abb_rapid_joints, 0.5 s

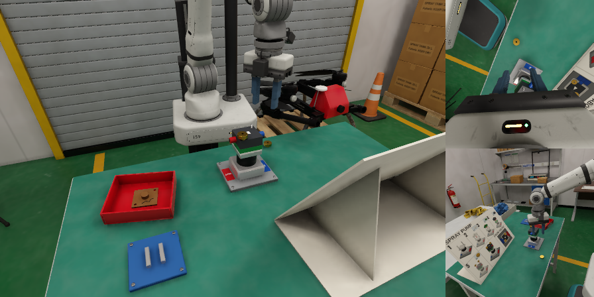R joints -19 4 111 -1 64 66, 459 133 169, 1 -1 -100, 73 68 0, 44. Torso joints 399. Camera 1066 -76 445, -82 13 -55, 17 99 -3
MoveAbsJ [-18.7,4.3,110.8,-0.6,64.5,66.2], vmax, fine, tool0;
g_MoveTo 44.4;
Set_torso [398.8];

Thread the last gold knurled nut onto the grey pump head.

MoveAbsJ [-24.1,4.8,119.9,0.1,54.8,51.1], vmax, fine, tool0;
